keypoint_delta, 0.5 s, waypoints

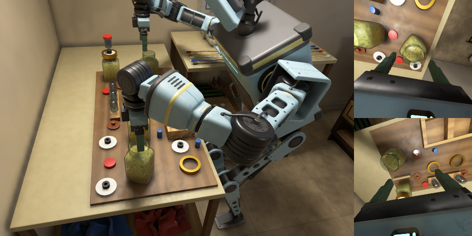R -128 494 1118, 0 100 0, 21 0 -98, 110. L -86 548 560, 1 100 0, 21 0 -98, 85. Base. Camera 735, 3 64 77, 100 -5 0

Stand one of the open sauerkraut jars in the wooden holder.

R500500501 L497546498500500498500501498 B500500500
